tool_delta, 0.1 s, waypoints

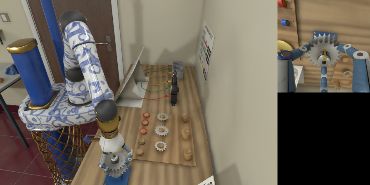R -116 615 454, 0 100 0, 54 0 84, 83, tips 0 -49 146, 43 25 146, -43 26 146. Base. Camera 1553, -2 55 84, 100 3 0

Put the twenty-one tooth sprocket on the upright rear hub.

R500500500499500499486t500501500i500500501m500500501 B500500500
